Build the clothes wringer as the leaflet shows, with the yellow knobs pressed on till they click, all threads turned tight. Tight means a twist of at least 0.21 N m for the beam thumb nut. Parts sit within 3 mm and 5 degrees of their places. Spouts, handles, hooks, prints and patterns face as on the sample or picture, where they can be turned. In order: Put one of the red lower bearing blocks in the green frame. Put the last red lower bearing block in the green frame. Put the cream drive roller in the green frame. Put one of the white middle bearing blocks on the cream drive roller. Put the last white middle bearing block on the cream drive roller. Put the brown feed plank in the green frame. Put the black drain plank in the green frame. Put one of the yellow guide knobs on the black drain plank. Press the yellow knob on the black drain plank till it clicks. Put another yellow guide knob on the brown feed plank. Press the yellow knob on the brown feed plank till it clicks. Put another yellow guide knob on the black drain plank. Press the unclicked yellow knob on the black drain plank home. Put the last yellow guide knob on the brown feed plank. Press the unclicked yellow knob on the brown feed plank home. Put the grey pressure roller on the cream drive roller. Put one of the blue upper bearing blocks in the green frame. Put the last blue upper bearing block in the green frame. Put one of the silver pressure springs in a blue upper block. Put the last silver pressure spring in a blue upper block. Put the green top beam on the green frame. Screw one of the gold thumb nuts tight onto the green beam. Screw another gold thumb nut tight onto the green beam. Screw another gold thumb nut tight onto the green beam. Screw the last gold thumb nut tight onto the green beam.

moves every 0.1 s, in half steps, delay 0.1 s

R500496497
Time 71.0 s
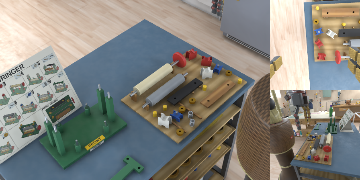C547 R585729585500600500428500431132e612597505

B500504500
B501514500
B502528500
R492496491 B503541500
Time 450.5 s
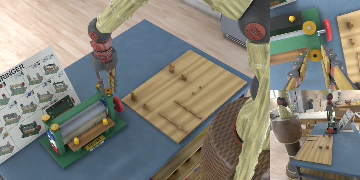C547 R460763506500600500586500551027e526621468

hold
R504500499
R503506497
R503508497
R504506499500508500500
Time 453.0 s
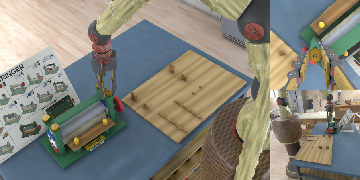C547 R460765506501600500400501507027e525623469

R503498500501616502500
R503498500501616502500
R503498500501616502500
R503498500501618502500
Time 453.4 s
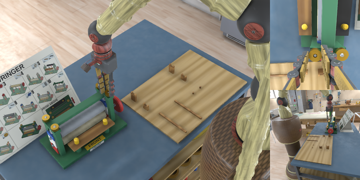C547 R460765506500600500440500580027e525622469

R503498500501618502500
R503498500503608500500
R503498500502568499500
Re502516499
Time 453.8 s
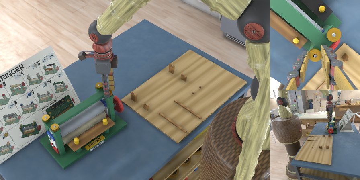C547 R460765506500600500519500598027e525622469

R504498499500504500500
hold
hold
R504498499501498502510
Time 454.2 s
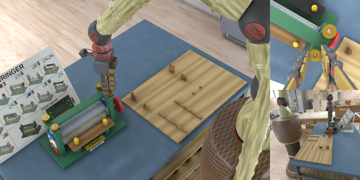C547 R460765506500600500530500595027e525623468

R504498499501496502508
R504498499500488500500
R504498499500474500500
R503496500500438500500
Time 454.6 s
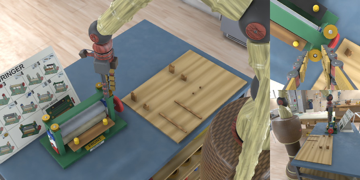C547 R460766506500600500524500597030e526623468

R501494502500402500500
R503494500500384500500
R504496499500380500500
R503496500500380500500
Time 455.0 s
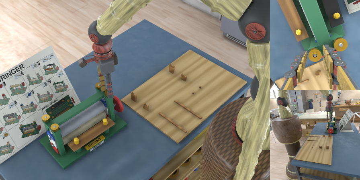C547 R460766506500600500445500584035e526623468

R503498500500380500500
R503498500500380500500
R503498500500380500500
R503496500498380501500
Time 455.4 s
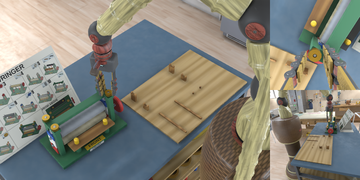C547 R460766506500600501402500522035e525623468

R504496499498380501500
R504498499500382500500
R503498500500382500500
R503498500500380500500
